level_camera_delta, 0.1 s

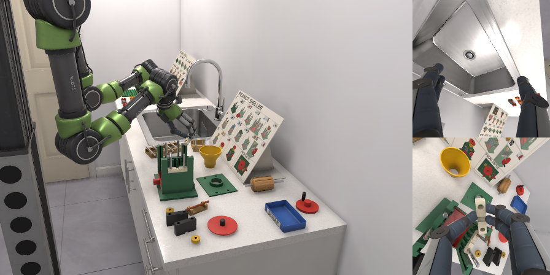R -52 502 1192, 60 79 8, 72 -50 -47, 10, tips 0 -14 144, 12 13 146, -12 13 147. L -268 560 1709, 21 91 36, -93 7 36, 126, tips 0 75 145, 12 -74 147, -12 -74 147. Base. Camera 709, 1 39 92, 100 -3 0

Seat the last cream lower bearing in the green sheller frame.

R466498518513539527490t500520490i500485494m500484493 L500500500 B500500500
